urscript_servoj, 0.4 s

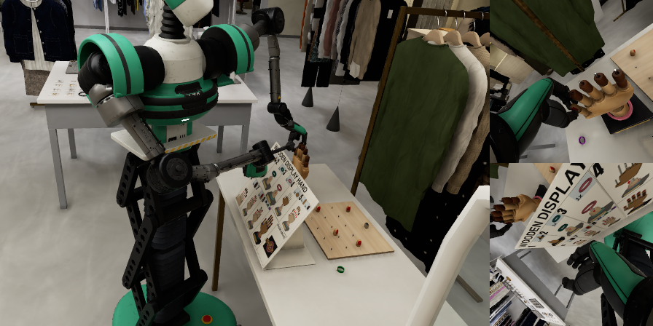R joints 40 -7 -87 80 82 -64 95, 99 291 260, -88 46 -12, 23 18 -96, 28, tips 15 25 124, 21 69 125, 4 68 125, -12 69 122, -28 71 109. L joints 39 117 -117 116 -17 -38 153, 69 611 188, -1 6 -100, -45 -89 -5, 7, tips 14 -36 124, 24 -59 125, 6 -56 125, -10 -43 56, -22 -42 51. Torso joints 455. Base. Camera 909 -697 937, -57 67 -48, 72 69 10
servoj([0.7060, -0.1229, -1.5157, 1.3970, 1.4283, -1.1185, 1.6582]) # right
rq_move(181) # right
set_thumb([0.015, 0.025, 0.124]) # right
set_index([0.021, 0.069, 0.125]) # right
set_middle([0.004, 0.068, 0.125]) # right
set_ring([-0.012, 0.069, 0.122]) # right
set_little([-0.028, 0.071, 0.109]) # right
servoj([0.6750, 2.0429, -2.0335, 2.0270, -0.2962, -0.6547, 2.6644]) # left
rq_move(237) # left
set_thumb([0.014, -0.036, 0.124]) # left
set_index([0.024, -0.059, 0.125]) # left
set_middle([0.006, -0.056, 0.125]) # left
set_ring([-0.010, -0.043, 0.056]) # left
set_little([-0.022, -0.042, 0.051]) # left
set_torso([0.455])
set_base([0.000, 0.000, 0.0000])

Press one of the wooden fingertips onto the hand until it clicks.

servoj([0.7061, -0.1238, -1.5157, 1.3962, 1.4282, -1.1187, 1.6585]) # right
rq_move(180) # right
servoj([0.6764, 2.0423, -2.0353, 2.0239, -0.2997, -0.6501, 2.6677]) # left
rq_move(221) # left
set_thumb([0.014, -0.033, 0.124]) # left
set_index([0.024, -0.062, 0.125]) # left
set_middle([0.006, -0.059, 0.125]) # left
set_ring([-0.010, -0.042, 0.056]) # left
set_little([-0.021, -0.041, 0.051]) # left
set_base([0.000, 0.000, 0.0001])
